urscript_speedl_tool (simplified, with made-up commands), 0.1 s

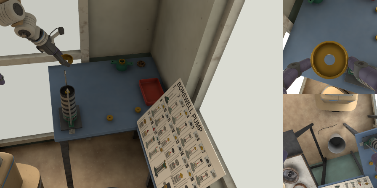R -329 637 502, 0 100 0, 9 0 100, 126, tips 0 -74 146, 0 74 147. L -223 846 908, 43 86 28, 55 0 -84, 51, tips 0 33 146, 0 -34 146. Base. Camera 1080, 8 75 66, 99 -11 0

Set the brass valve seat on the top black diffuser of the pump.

right: speedl(in_tool([0.000, 0.000, 0.000, 0.00, 0.00, 0.00]), a=5)
right: rq_move(0)
right: set_thumb([0.000, 0.000, 0.000])
right: set_index([0.000, 0.000, 0.000])
left: speedl(in_tool([-0.111, 0.098, -0.163, -0.14, 0.03, 0.29]), a=5)
left: rq_move(182)
left: set_thumb([0.000, 0.000, 0.000])
left: set_index([0.000, 0.000, 0.000])
set_base([0.000, 0.000, 0.00])
